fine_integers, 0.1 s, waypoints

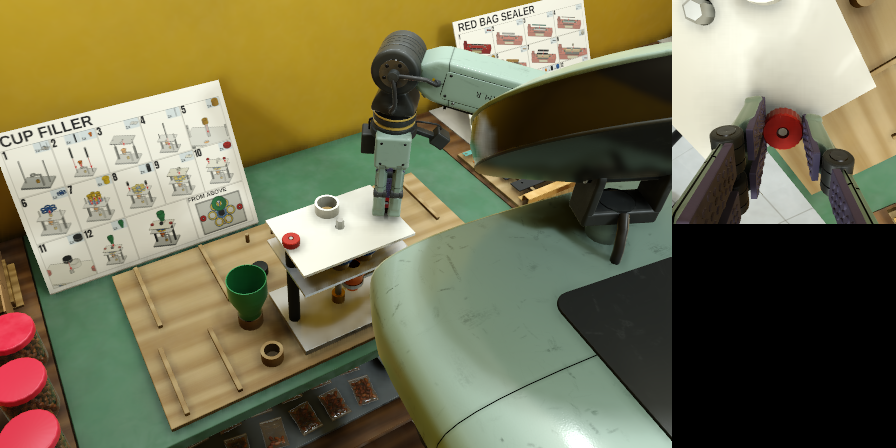R 586 -40 223, 0 0 -100, 90 -44 0, 25. Base. Camera -91 338 864, 68 -29 -67, -38 -93 2
58605,-3971,22321,26643,16623,25,2538,0,0,0

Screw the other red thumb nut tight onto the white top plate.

58638,-4033,22447,26605,16692,26,3556,10,19,3
